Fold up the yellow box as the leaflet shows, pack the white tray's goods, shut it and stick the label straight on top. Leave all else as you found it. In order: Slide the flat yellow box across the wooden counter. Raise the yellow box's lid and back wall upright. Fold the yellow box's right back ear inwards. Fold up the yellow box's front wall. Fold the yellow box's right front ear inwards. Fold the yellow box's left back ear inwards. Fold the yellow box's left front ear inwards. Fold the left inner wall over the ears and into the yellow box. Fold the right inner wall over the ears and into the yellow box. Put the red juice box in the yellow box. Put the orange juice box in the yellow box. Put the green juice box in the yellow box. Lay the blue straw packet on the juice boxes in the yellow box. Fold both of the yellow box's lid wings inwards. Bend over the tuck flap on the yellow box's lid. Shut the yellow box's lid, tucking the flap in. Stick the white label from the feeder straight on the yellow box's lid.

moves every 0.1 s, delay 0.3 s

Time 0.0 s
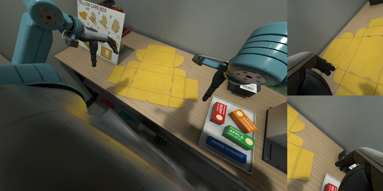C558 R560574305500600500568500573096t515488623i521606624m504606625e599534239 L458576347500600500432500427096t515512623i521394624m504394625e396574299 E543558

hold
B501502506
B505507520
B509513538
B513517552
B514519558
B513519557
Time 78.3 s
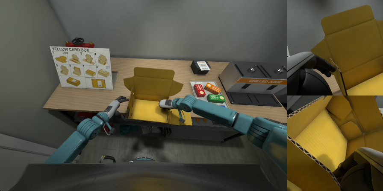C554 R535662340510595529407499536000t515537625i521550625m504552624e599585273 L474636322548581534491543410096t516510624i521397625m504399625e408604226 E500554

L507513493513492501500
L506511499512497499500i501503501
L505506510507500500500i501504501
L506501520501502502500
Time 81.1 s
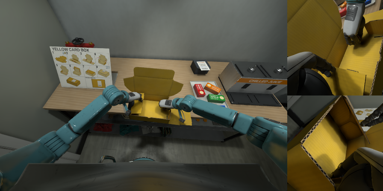C554 R535662340510595529407499536000t515537625i521550625m504552624e599585273 L486640331496600497430495428093t515506625i521398625m504399625e419600265 E500554

L494506509503529490500
L495509509503528487500m501500500
L496511509503526484500
L498513508502522480500
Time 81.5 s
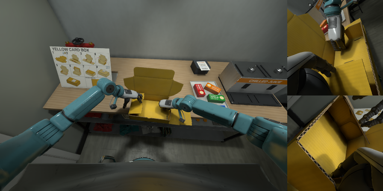C554 R535662340510595529407499536000t515537625i521550625m504552624e599585273 L482641335501600500406501465093t515507624i521399626m503399625e414593274 E500554

L498515507502518478500t500501500
L499511504501511485500
L500506501501504494500
Li500499500
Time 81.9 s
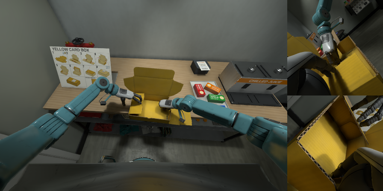C554 R535662340510595529407499536000t515537625i521550625m504552624e599585273 L482645339527596499404527500092t515507624i521399626m504399625e418591278 E500554

hold
L501501501t500498500i500501499m500502500
L503502501500500502500t500493500i500507500m500508500
L505504501t500489500i500508499m500512500
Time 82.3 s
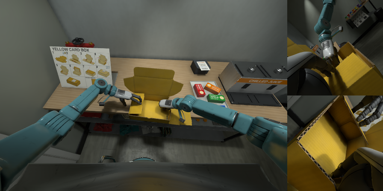C554 R535662340510595529407499536000t515537625i521550625m504552624e599585273 L482647339537593499407537506094t515508624i521399626m504399625e423591281 E500554

L504505501500500503500t500489500i500507499m500512500
L503505501500500505500t500497499i500509499m500505500
L502505501500500505500t500496500i500505500m500505500
L501505501500500505500t499500500i500501500m500501500
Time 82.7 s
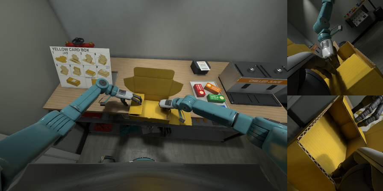C554 R535662340510595529407499536000t515537625i521550625m504552624e599585273 L483647339535594499407535506077t515499625i521406626m504406625e423591281 E500554

L501505501500500505500t500491500i500504500m500504500
L501505501500500504500t501480499i499512500m500507500
L502506501500500504500t502470496i499519499m500511499
L502507501500500504500t500506500i500499500m500502500
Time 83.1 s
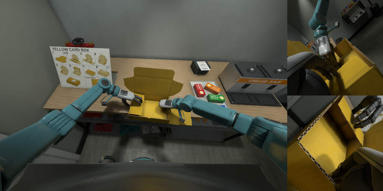C554 R535662340510595529407499536000t515537625i521550625m504552624e599585273 L484649339529596499404529506069t515495624i521411625m504409625e424590281 E500554

L502505501500500503500t499515500i501493500
Lt499518500i501491500
Lt500508500i500494500
Lt500501500i500499500
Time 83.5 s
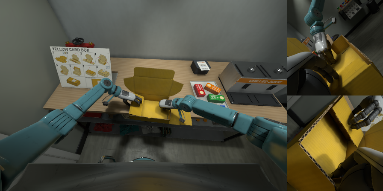C554 R535662340510595529407499536000t515537625i521550625m504552624e599585273 L484651339523597499403523506051t516483624i521419625m504416625e425590282 E500554

L501501501t500496500i500502500
L502502506504503500500t500494500i500509500
L503503512509505499500t500494500i500505500
L504505513510504499500t500495500i500499500
